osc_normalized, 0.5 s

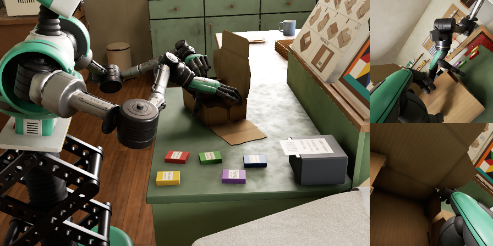R 563 -50 44, 27 -2 -96, 95 -15 27, 96, tips 15 -30 113, 22 123 113, 4 123 115, -13 123 111, -28 118 92. L 537 131 78, 22 -67 -71, -3 73 -69, 46, tips 15 -16 125, 24 -78 125, 6 -78 126, -10 -40 66, -22 -39 60. Base. Camera 337 -1266 567, 9 90 -42, 99 -12 -5

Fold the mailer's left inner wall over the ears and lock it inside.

[0.011, 0.015, -0.013, -0.017, -0.047, -0.053, -1.00, 0.000, 0.002, 0.006, 0.000, 0.000, 0.000, 0.000, 0.000, 0.000, 0.000, 0.000, 0.000, 0.000, 0.000, 0.000, 0.000, 0.000, 0.000, 0.000, 0.000, 0.000, 0.05, 0.000, 0.000, 0.000, 0.000, 0.000, 0.000, 0.000, 0.000, 0.000, 0.000, 0.000, 0.000, 0.000, 0.000, 0.000, 0.000, 0.000, 0.000]
